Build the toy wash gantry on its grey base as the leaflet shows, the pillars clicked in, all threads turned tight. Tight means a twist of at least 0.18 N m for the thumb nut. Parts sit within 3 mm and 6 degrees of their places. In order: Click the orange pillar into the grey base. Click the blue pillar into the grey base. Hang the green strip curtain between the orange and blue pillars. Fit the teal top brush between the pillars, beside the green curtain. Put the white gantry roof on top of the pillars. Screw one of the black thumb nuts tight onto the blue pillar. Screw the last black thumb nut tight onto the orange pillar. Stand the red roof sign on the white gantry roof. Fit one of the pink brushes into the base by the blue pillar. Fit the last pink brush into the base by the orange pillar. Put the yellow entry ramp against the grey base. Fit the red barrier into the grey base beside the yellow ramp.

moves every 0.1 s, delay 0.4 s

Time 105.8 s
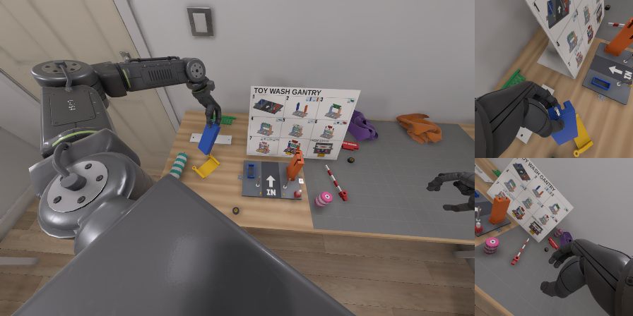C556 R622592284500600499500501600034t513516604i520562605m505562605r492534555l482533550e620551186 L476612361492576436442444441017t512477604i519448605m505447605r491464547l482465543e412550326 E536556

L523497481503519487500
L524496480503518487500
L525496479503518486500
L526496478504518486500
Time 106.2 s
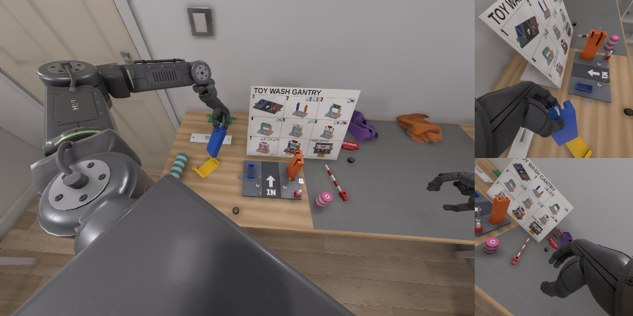C556 R622592284500600499500501600034t513516604i520562605m505562605r492534555l482533550e620551186 L483611357489578439424454454017t512477604i519448605m505447605r491464547l482465543e413550327 E536556

L528496477504518486500
L529497476504517486500
L532497474504516486500
L533497473505515486500
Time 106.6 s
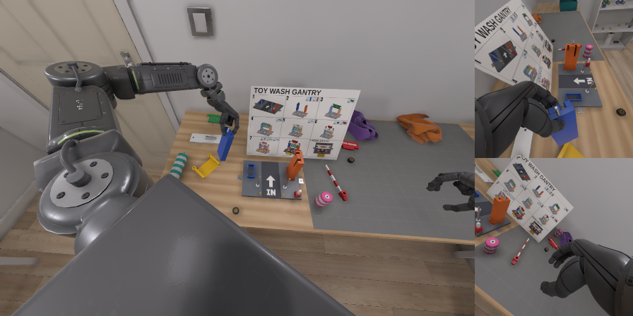C556 R622592284500600499500501600034t513516604i520562605m505562605r492534555l482533550e620551186 L492610350488583445408470474017t512477604i519447605m505447605r491464547l482465543e415552329 E536556

L533499473505514487500
L530502475504512489500e519491512
L521508482502508492500e518485511
L511513490502504495500e514488508
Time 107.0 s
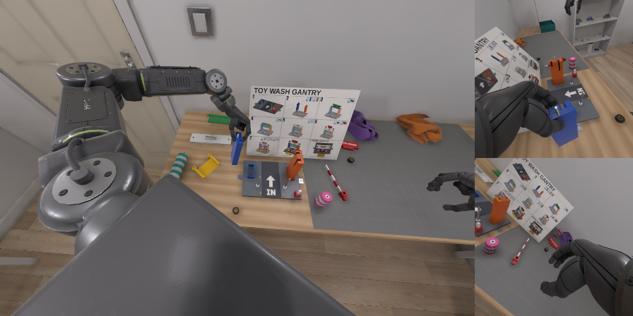C556 R622592284500600499500501600034t513516604i520562605m505562605r492534555l482533550e620551186 L502610343491587451402484490017t512477604i519447605m505447605r491464547l482465543e418553331 E536556

L503511496
L500507498
L499501499
hold
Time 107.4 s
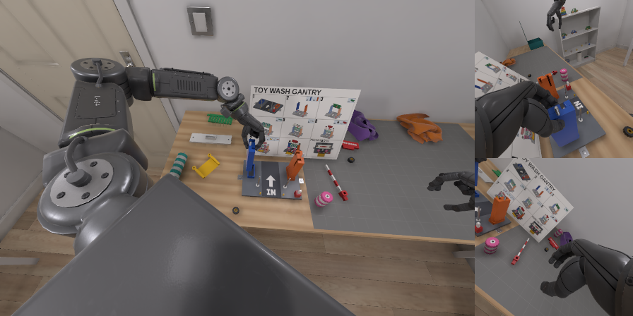C556 R622591284500600499501501600034t513516604i520562605m505562605r492534555l482533550e620551186 L512610335496590457400498505017t512477604i519447605m505447605r491464547l482465543e423551334 E536556

hold
hold
hold
hold
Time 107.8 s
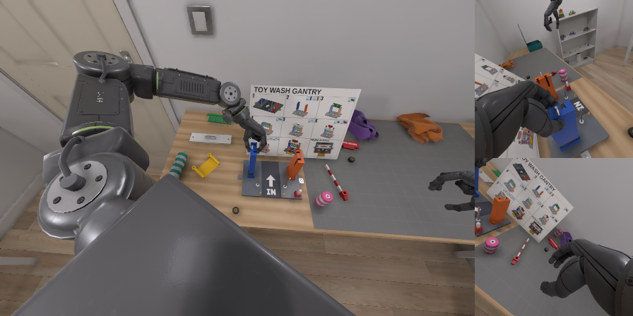C556 R622591284500600499500501600034t513516604i520562605m505562605r492534555l482533550e620550186 L514613334497591458400500506017t512477604i519447605m505447605r491464547l482465543e425549335 E536556

L499500500
hold
L499499500
hold
L499499499
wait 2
L500501499499500500500
L501502499499499500500
L501504499
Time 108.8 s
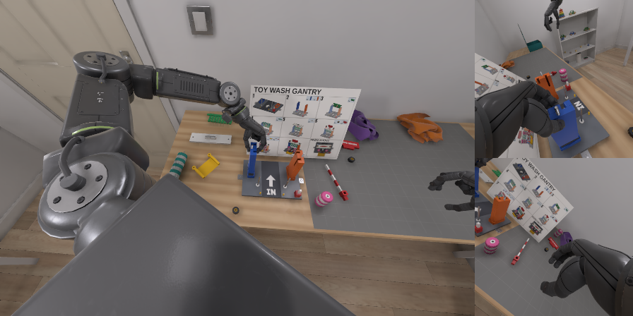C556 R622591284500600499500501600034t513516604i520562605m505562605r492534555l482533550e620550186 L513613334497591458400500506017t512477604i519447605m505447605r491464547l482465543e425550335 E536556

L500505499499499500500
L500507499
L500507499
L500507499
L499506499
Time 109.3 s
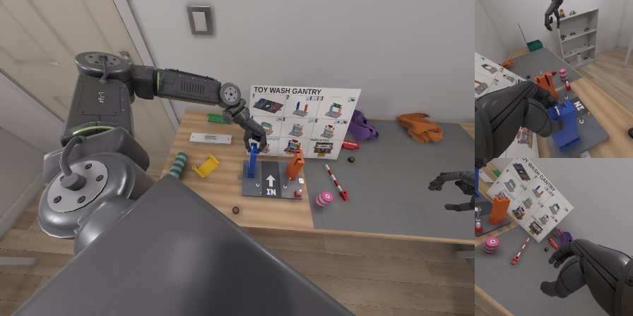C556 R622591284500600499500501600034t513516604i520562605m505562605r492534555l482533550e620550186 L514614334498590457400500505017t512477604i519447605m505447605r491464547l482465543e425550335 E536556

L499506499
L499506499
L499507499
L499507499
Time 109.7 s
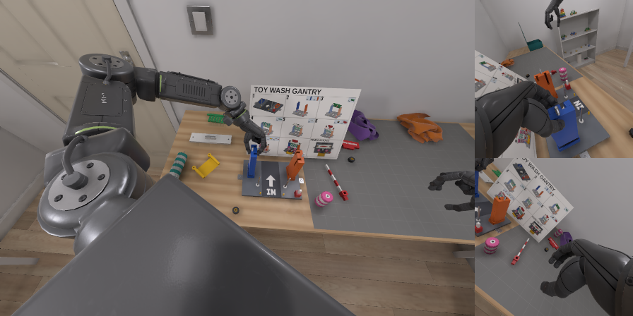C556 R622591284500600499500501600034t513516604i520562605m505562605r492534555l482533550e620550186 L514616334498590456400500505017t512477604i519447605m505447605r491464547l482465543e426551335 E536556

L499506500
L499505500
L500505499
L500503499
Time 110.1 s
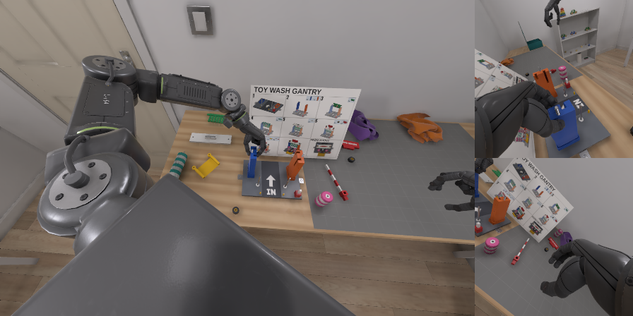C556 R622591284500600499500501600034t513516604i520562605m505562605r492534555l482533550e620550186 L514618334498590456400500505017t512477604i519447605m505447605r491464547l482465543e426552335 E536556

hold
L499499499
hold
hold
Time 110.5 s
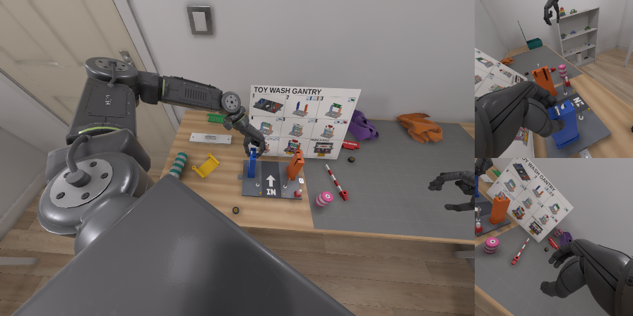C556 R622591284500600499500501600034t513516604i520562605m505562605r492534555l482533550e620550186 L514621334498590456400500505017t513477604i519447605m505447605r491464547l482465543e427553336 E536556

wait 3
Lt504476491i499514495m500512495
Lt506462480i497521490m499519490
L499500500t507456472i496525487m499523487
L499502500t507454470i494525487m497524486
L500504499i492524488
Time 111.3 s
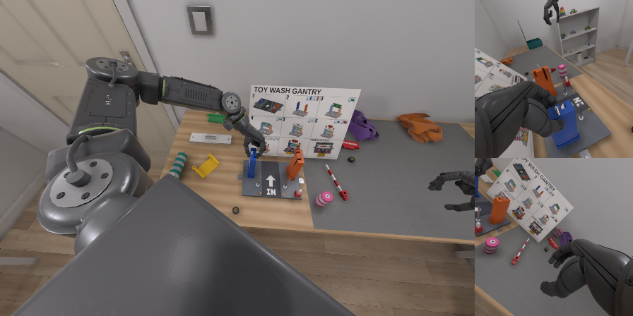C556 R622591284500600499500501600034t513516604i520562605m505562605r492534555l482533550e620550186 L514621334498590456400500505017t513477604i519447605m505447605r491464547l482465543e427553336 E536556

L500506499i494525487
L499508499i495526487
L498510499
L498512499
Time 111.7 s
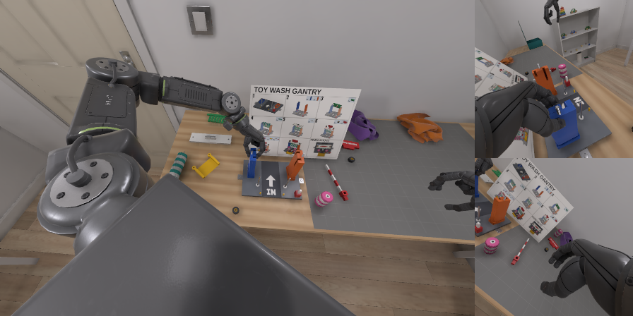C556 R622591284500600499500501600034t513516604i520562605m505562605r492534555l482533550e620550186 L514621334498590456400500505015t514476604i521448605m506448605r491464547l482465543e427553336 E536556

L498514498500500501500
L498516498
L500500501500500500500
hold
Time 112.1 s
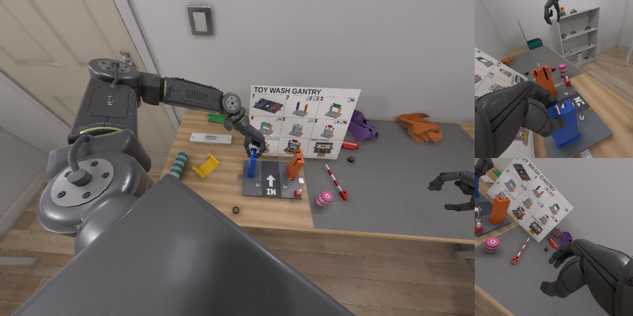C556 R622591284500600499500501600034t513516604i520562605m505562605r492534555l482533550e620551187 L514622335498590456400500505015t514476604i520448605m506448605r491464547l482465543e428554336 E536556

hold
hold
hold
hold
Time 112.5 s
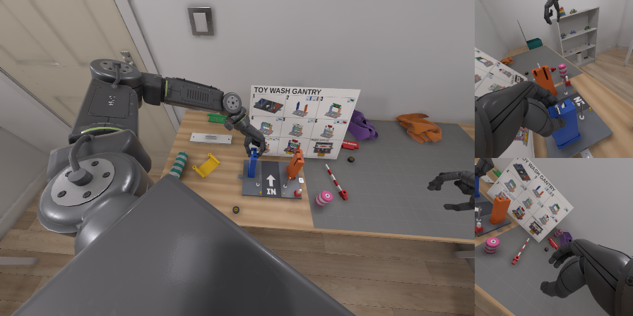C556 R622591284500600500500500600034t513516604i520562605m505562605r492534555l482533550e620551188 L514621336498590456400500505015t514476604i520448605m506448605r491464547l482465543e428554337 E536556

L500499500
L500497500
L500496500
hold
hold
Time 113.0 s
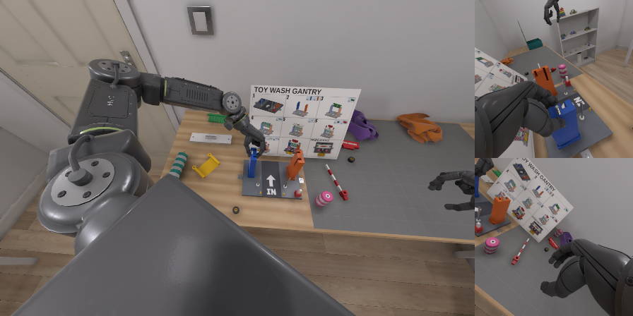C556 R622591284500600499500501600034t513516604i520562605m505562605r492534555l482533550e620550187 L514621335498590456400500505015t514476604i520449605m506448605r491464547l482465543e428554336 E536556

L499499499500500500500
hold
hold
hold
